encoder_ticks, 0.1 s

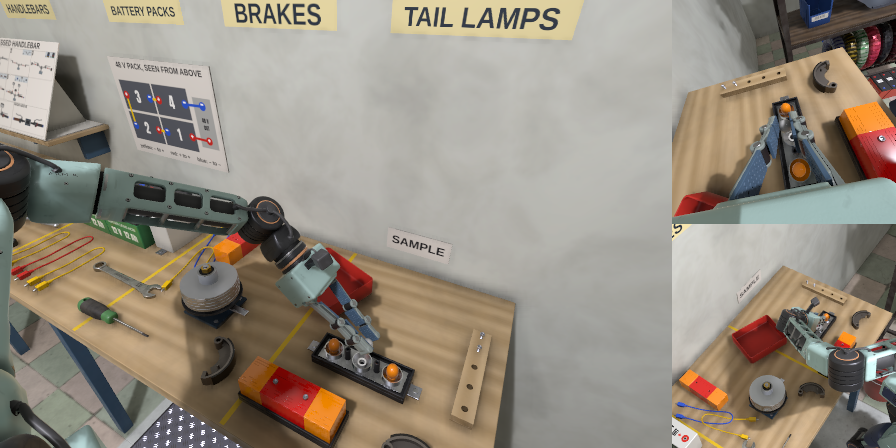R joints -80 74 -66 107 25 47 -92, 479 60 86, 19 -71 -68, -97 -25 0, 20. Torso joints 389. Camera 135 -193 608, 61 57 -55, 68 -73 -1
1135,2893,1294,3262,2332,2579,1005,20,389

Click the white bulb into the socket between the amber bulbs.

1137,2905,1314,3257,2340,2573,1018,0,389
